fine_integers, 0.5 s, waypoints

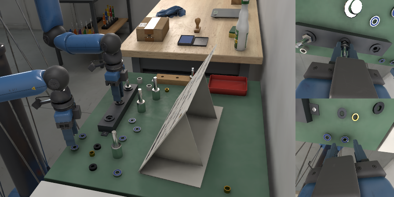R 277 -152 55, 0 0 -100, 31 -95 0, 50. L 359 103 63, 0 0 -100, -3 -100 0, 23. Base. Camera 743 -810 669, -23 81 -54, 97 24 -7
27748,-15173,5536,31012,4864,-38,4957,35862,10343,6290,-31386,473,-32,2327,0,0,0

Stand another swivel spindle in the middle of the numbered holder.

27751,-15167,5537,31012,4836,-49,4957,35902,10342,5154,-31389,475,-43,0,-7,1,-1
